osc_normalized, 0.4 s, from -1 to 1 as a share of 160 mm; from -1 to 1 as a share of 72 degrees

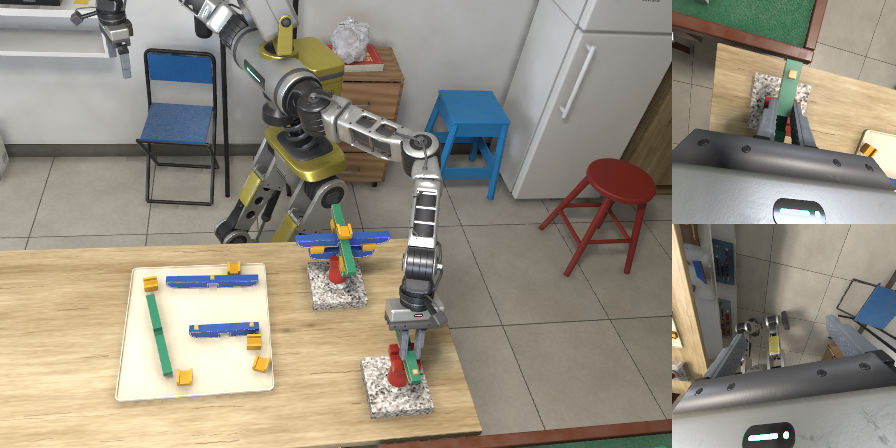R 387 -259 343, 0 0 -100, 0 -100 0, 110. L 150 794 172, 13 31 -94, 91 -40 0, 19. Base. Camera 751 1262 1204, -44 -58 -69, -84 53 10

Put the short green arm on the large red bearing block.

[0.000, 0.000, 0.000, 0.000, 0.000, 0.000, -1.00, -0.004, 0.001, -0.062, 0.000, 0.000, 0.000, 0.99, 0.000, 0.000, 0.000]
